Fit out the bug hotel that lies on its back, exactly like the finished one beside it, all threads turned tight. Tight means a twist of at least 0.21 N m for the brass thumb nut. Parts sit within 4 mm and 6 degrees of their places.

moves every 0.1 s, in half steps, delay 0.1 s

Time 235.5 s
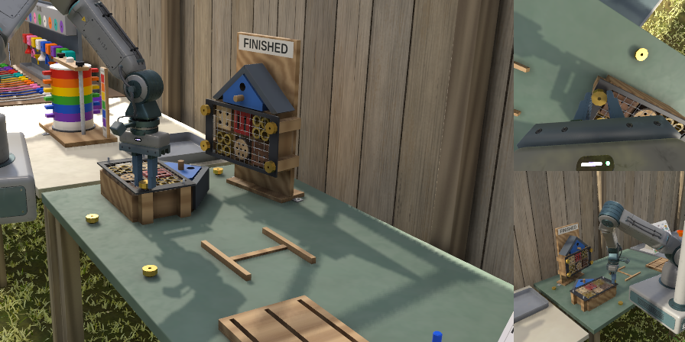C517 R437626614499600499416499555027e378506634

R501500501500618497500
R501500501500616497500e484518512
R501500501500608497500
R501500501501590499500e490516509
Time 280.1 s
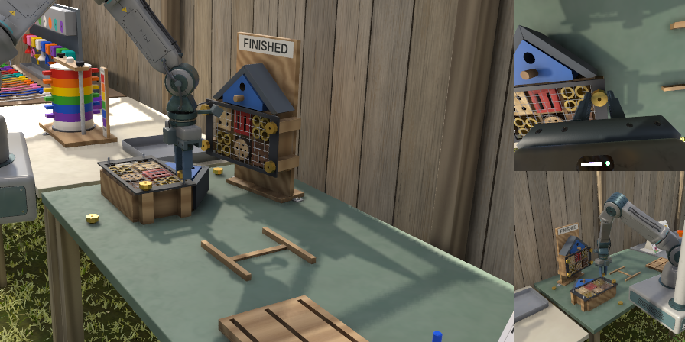C517 R458624627500600502550501414029e400499622

R500510500
R500510500
R500508500
hold
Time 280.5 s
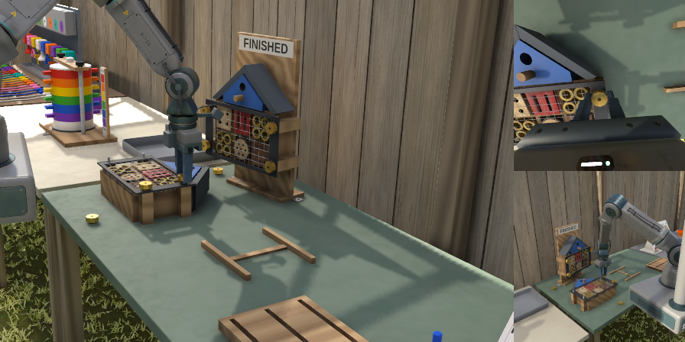C517 R458626627500600502550501414029e401501623

hold
R499502499500536500500
R499502499500576500500
R499502499500602500500
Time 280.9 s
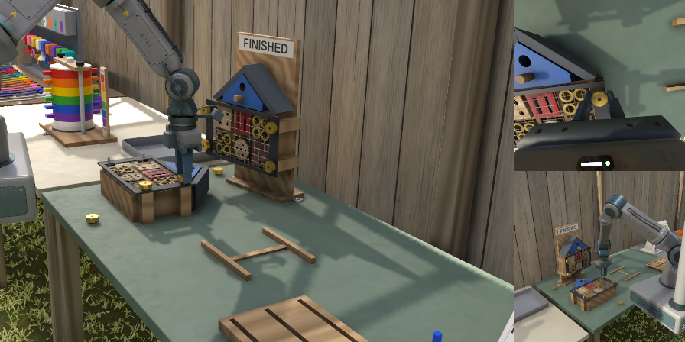C517 R458626627501600501542501409029e400501623

R499502499500614500500e469530534
R500502500501620499500
R499502501501622499500e470534532
R499502501503622500500
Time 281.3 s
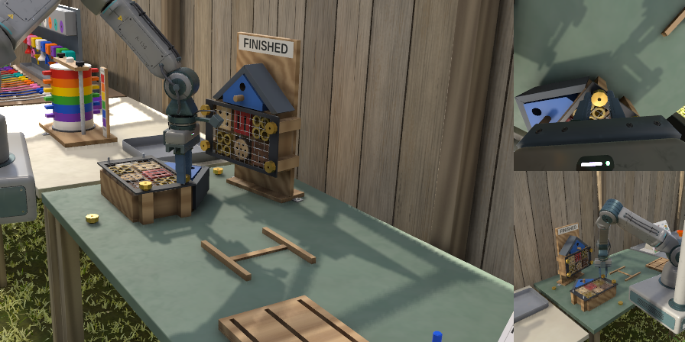C517 R458626627501600500464500407029e394507630

R499502501501622499500e475532526
R499502501501620499500
R499502501501620499500e478534523
R499502501501622499500
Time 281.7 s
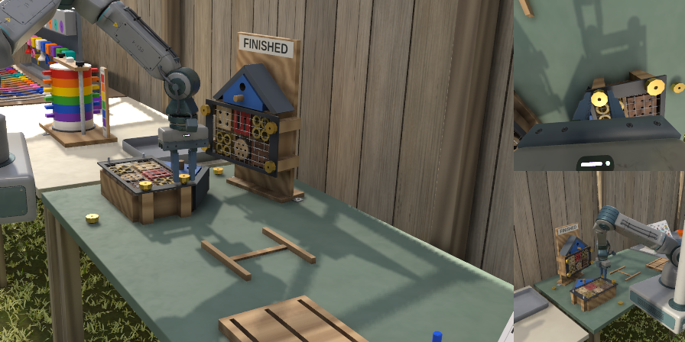C517 R458626627500600499405500470029e389513635

R499502501503622497500e478532520
R499502501503620497500
R499502501500620497500
R499502501499622499500e484530515
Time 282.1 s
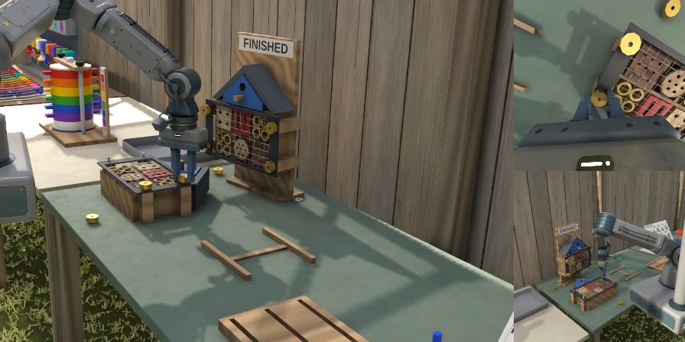C517 R458626627500600499416500555029e386520639

R499502501500620500500
R499502501500608500500e487526512
R499502501500590500500
R499502501500554500500
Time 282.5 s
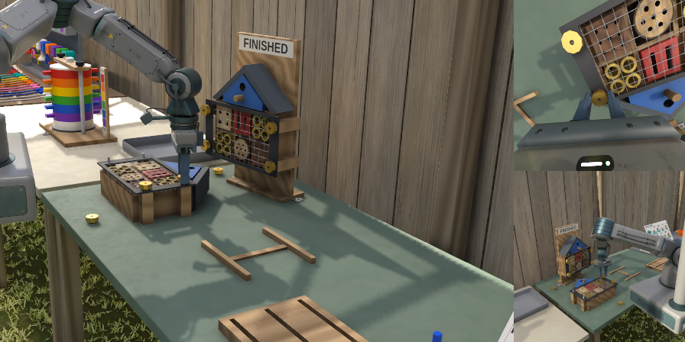C517 R458626627499600499487501599029e383525641

R499502501500520500500
hold
hold
R500500500500500500500
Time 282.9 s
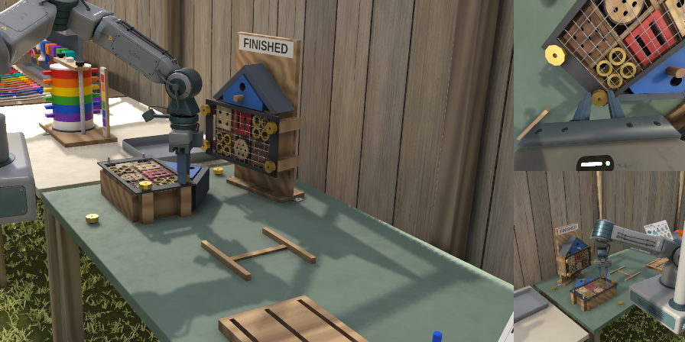C517 R458626627499600499511501599029e383526642

hold
hold
hold
R500500500500500500510
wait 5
R500500500500498500500
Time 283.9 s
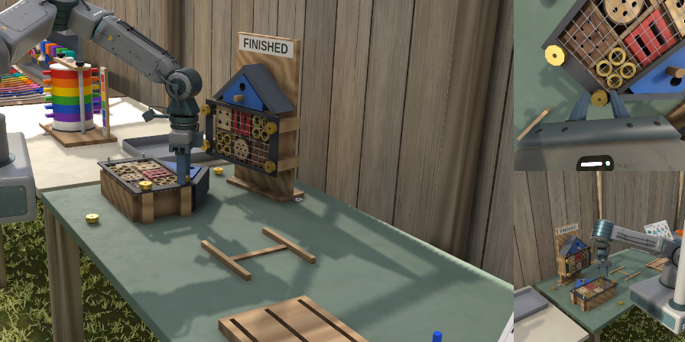C517 R458626627499600499511501599039e383526642

R500500500500470500500
R500500500500436500500
R500500500500408500500e503484494
R500500500499392499500
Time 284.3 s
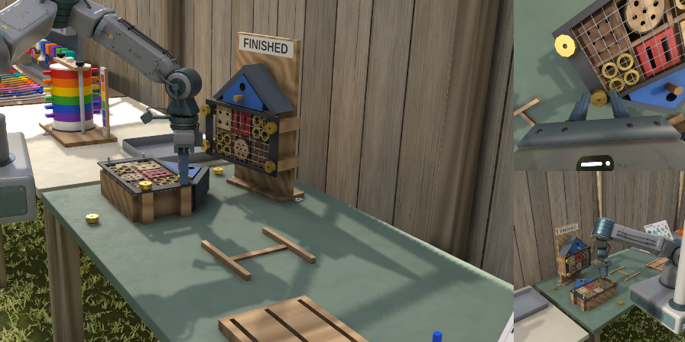C517 R458626627499600499480501598039e384524641

R500502500499386499500
R499500499499386501500e511476488
R500500497499384501500
R501498499500384500500e512474486
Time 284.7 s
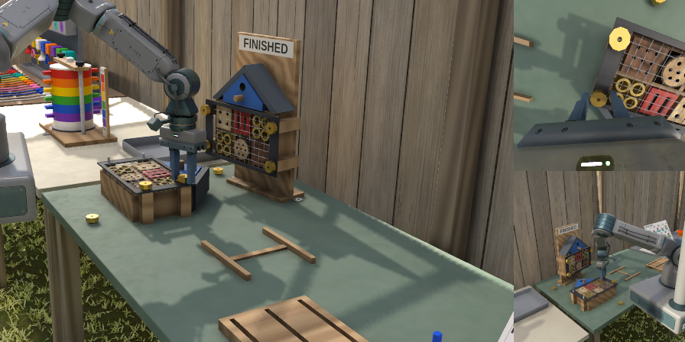C517 R458627627500600498414501550039e385520639

R501498501500384500500
R500500500499384501500
R500500500499384501500e522472480
R500500500500384500500
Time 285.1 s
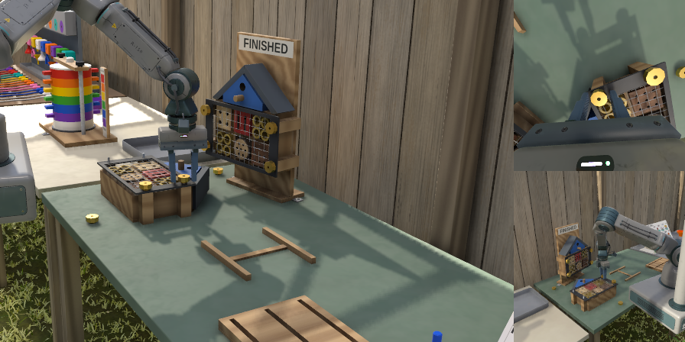C517 R458627627501600499405501467039e389514635

R500500500500384500500e522472477
R500500500499386501500
R500500500499386501500
R500500500500384500500e528472472
